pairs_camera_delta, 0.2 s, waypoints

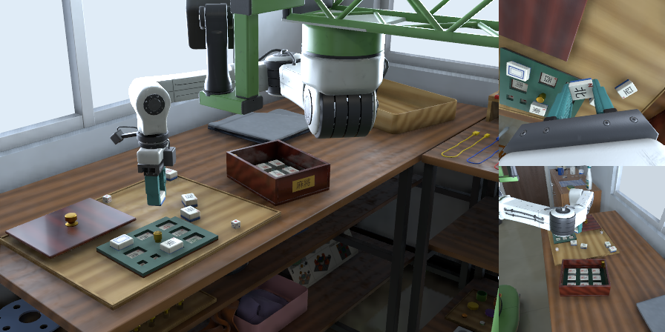R -210 66 1431, 0 93 38, 13 -38 92, 39. Base. Camera 675, -1 -93 -38

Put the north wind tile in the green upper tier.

position x=+34 y=+8 z=-39 rotation rx=-0.3 ry=+20.8 rz=+8.4 grip=-11 | base forward=+0 left=+0 turn_left=+0.0
